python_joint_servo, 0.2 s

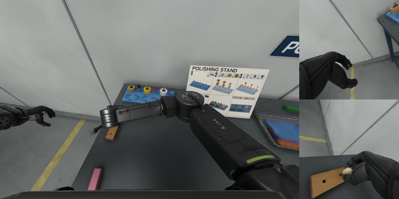R joints 74 -7 -96 94 38 -76 77, 405 205 62, 0 0 -100, 86 51 0, 12, tips 13 27 104, 20 52 105, 6 52 104, -8 34 48, -18 35 43. L joints 104 112 -107 128 61 -61 41, 373 471 142, 0 0 -100, -95 -32 0, 35, tips 12 -15 104, 20 -63 105, 5 -63 105, -8 -34 56, -18 -33 50. Torso joints 739. Base. Head 0 48. Camera 131 3 558, 67 0 -74, 0 -100 0
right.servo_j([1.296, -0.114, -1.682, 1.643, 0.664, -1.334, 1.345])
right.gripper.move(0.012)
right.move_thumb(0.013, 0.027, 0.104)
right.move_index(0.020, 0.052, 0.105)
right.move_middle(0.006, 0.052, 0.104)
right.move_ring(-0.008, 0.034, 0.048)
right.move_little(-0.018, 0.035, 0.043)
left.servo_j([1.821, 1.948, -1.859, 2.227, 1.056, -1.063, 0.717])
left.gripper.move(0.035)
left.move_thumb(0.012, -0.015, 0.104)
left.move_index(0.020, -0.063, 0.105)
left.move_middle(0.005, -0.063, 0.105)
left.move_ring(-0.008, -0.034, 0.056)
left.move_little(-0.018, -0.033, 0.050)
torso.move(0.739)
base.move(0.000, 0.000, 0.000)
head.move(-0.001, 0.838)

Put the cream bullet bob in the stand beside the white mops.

right.servo_j([1.316, -0.112, -1.656, 1.659, 0.689, -1.358, 1.335])
right.gripper.move(0.000)
right.move_thumb(0.014, 0.040, 0.100)
right.move_index(0.019, 0.044, 0.102)
right.move_middle(0.005, 0.046, 0.102)
left.move_thumb(0.012, -0.016, 0.104)
left.move_index(0.020, -0.064, 0.105)
left.move_ring(-0.008, -0.034, 0.055)
